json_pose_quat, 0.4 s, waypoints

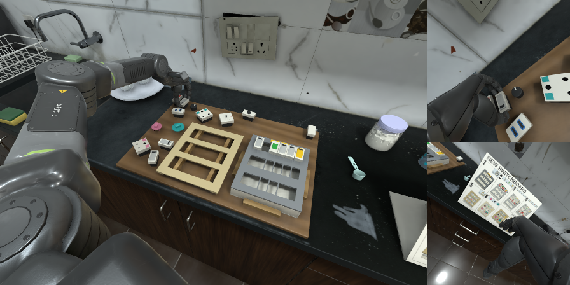R 307 -463 225, 0 0 -100, 97 24 0, 96, tips 15 -12 123, 21 106 124, 4 106 125, -13 107 122, -28 104 102. L 561 607 45, 0 0 -100, -98 -19 0, 47, tips 15 -15 124, 24 -77 126, 6 -77 125, -10 -40 66, -22 -39 59. Base. Head 38 44. Camera 69 51 540, 54 44 -72, 61 -79 -2
{"right": {"position": [0.307, -0.463, 0.225], "rotation": [0.000, 0.616, 0.788, 0.001], "gripper": 0.096, "thumb": [0.015, -0.012, 0.123], "index": [0.021, 0.106, 0.124], "middle": [0.004, 0.106, 0.125], "ring": [-0.013, 0.107, 0.122], "little": [-0.028, 0.104, 0.102]}, "left": {"position": [0.561, 0.607, 0.045], "rotation": [0.000, 0.773, -0.635, 0.000], "gripper": 0.047, "thumb": [0.015, -0.015, 0.124], "index": [0.024, -0.077, 0.126], "middle": [0.006, -0.077, 0.125], "ring": [-0.010, -0.040, 0.066], "little": [-0.022, -0.039, 0.059]}, "base": [0.000, 0.000, 0.000], "head": [0.662, 0.775]}

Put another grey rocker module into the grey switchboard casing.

{"right": {"position": [0.307, -0.464, 0.225]}, "left": {"position": [0.561, 0.607, 0.046], "rotation": [0.000, 0.771, -0.637, 0.001], "gripper": 0.030, "thumb": [0.016, -0.028, 0.123], "index": [0.023, -0.070, 0.124], "middle": [0.006, -0.071, 0.124], "ring": [-0.010, -0.040, 0.064], "little": [-0.021, -0.039, 0.058]}, "head": [0.661, 0.775]}
